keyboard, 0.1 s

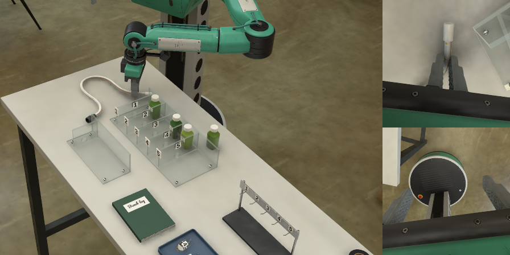R -321 986 1853, 0 100 0, -88 0 47, 110. L -106 1159 1549, -1 100 0, -13 0 -99, 9. Base. Camera 1183, 4 64 77, 100 -7 0

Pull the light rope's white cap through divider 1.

L> a5 s2 e4 x9
